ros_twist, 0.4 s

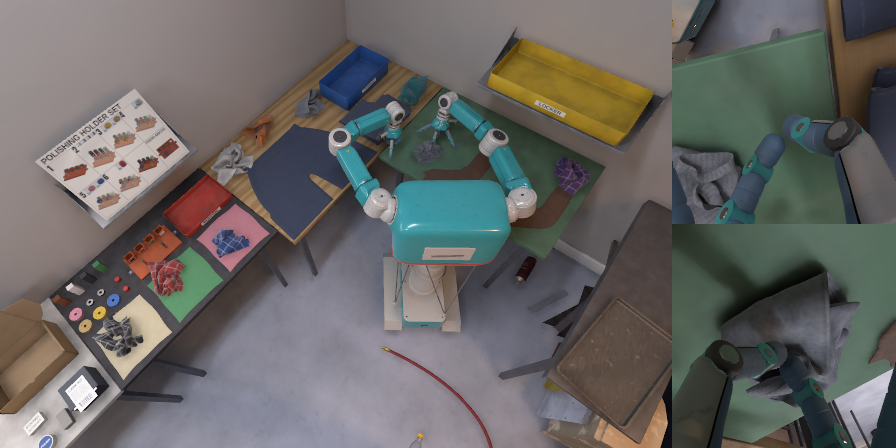R 537 -18 858, -29 15 -94, -83 45 33, 0, tips 0 -7 122, 96 0 109, 0 6 121, -96 0 109. L 493 198 895, 0 1 -100, 11 99 1, 3, tips 0 8 123, 96 0 109, 0 -8 123, -96 0 109. Base. Camera -681 310 2350, 45 9 -89, 4 -100 -8

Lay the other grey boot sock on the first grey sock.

right_twist: {linear: {x: -0.006, y: 0.005, z: -0.052}, angular: {x: 0.00, y: 0.00, z: 0.00}}
right_gripper: {position: 0.004}
right_thumb: {thumb_x: 0.000, thumb_y: -0.014, thumb_z: 0.008}
right_index: {index_x: 0.004, index_y: 0.000, index_z: -0.003}
right_middle: {middle_x: 0.000, middle_y: 0.020, middle_z: 0.013}
right_ring: {ring_x: -0.006, ring_y: 0.000, ring_z: -0.003}
left_twist: {linear: {x: 0.000, y: 0.000, z: 0.000}, angular: {x: 0.00, y: 0.00, z: 0.00}}
left_gripper: {position: 0.004}
left_thumb: {thumb_x: 0.000, thumb_y: 0.000, thumb_z: 0.000}
left_index: {index_x: 0.000, index_y: 0.000, index_z: 0.000}
left_middle: {middle_x: 0.000, middle_y: 0.000, middle_z: 0.000}
left_ring: {ring_x: 0.000, ring_y: 0.000, ring_z: 0.000}
cmd_vel: {linear: {x: 0.000, y: 0.000}, angular: {z: 0.000}}
